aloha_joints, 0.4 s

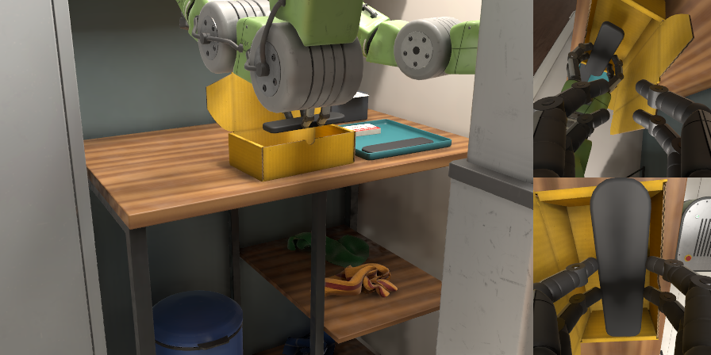R joints -16 13 59 41 59 -149 -106, 571 -68 902, 1 -3 -100, -100 -2 -1, 46, tips 19 -31 146, 18 31 146, -18 31 146, -18 -31 146. L joints 2 12 73 41 96 -143 -77, 594 63 1053, 15 -59 -79, 89 43 -15, 26, tips 19 21 146, 18 -21 146, -18 -21 146, -18 21 146. Torso joints 662. Base. Camera -495 560 1183, 85 -43 -32, -45 -89 -1
[0.030, 0.206, 1.275, 0.713, 1.678, -2.501, -1.342, 0.21, 0.019, 0.021, 0.146, 0.018, -0.021, 0.146, -0.018, -0.021, 0.146, -0.018, 0.021, 0.146, -0.274, 0.231, 1.030, 0.716, 1.025, -2.595, -1.844, 0.37, 0.019, -0.031, 0.146, 0.018, 0.031, 0.146, -0.018, 0.031, 0.146, -0.018, -0.031, 0.146, 0.662, 0.000, 0.000, 0.000]

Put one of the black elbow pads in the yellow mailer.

[0.148, 0.461, 0.934, 0.628, 1.753, -2.519, -1.814, 0.21, 0.019, 0.020, 0.146, 0.018, -0.021, 0.146, -0.018, -0.021, 0.146, -0.018, 0.021, 0.146, -0.300, 0.271, 0.993, 0.502, 0.771, -2.200, -2.132, 0.25, 0.019, -0.020, 0.144, 0.018, 0.014, 0.142, -0.018, 0.016, 0.142, -0.018, -0.016, 0.142, 0.658, 0.000, 0.000, 0.000]
